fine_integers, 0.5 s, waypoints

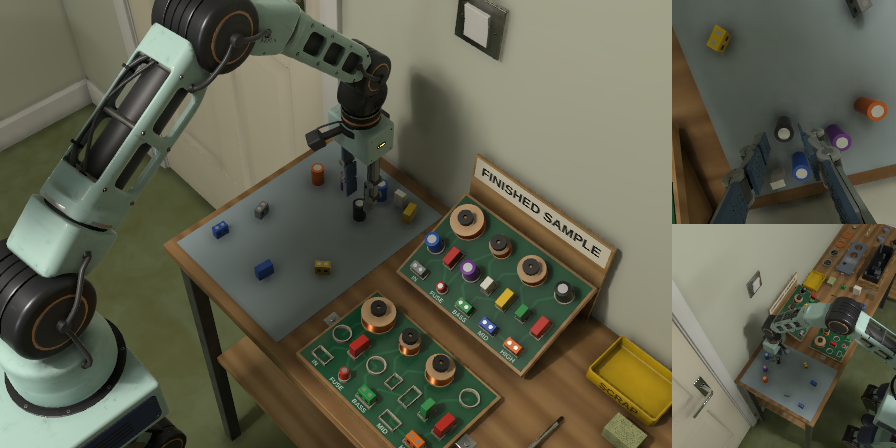R 600 65 67, 0 0 -100, 1 100 0, 39. Base. Camera -57 -614 1131, 42 48 -77, 74 -67 -1
60047,6495,6750,115,31367,54,3892,0,0,0

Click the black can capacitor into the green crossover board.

60010,6460,4306,118,31401,8,0,27,37,4
